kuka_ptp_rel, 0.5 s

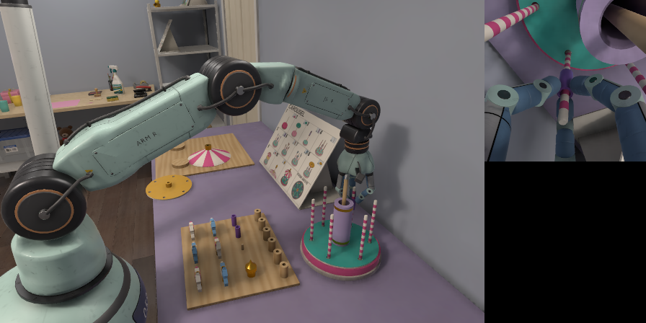R joints -7 56 53 0 62 -115, 676 85 141, 7 3 -100, -52 85 -1, 13, tips 0 -14 147, 12 7 147, -14 8 147. Torso joints 304. Base. Camera 186 -549 616, 24 87 -42, 96 -29 -5

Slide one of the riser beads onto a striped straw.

PTP_REL {A1 0.06, A2 3.76, A3 0.39, A4 0.04, A5 -4.17, A6 -0.11}
GRIP(9.4)
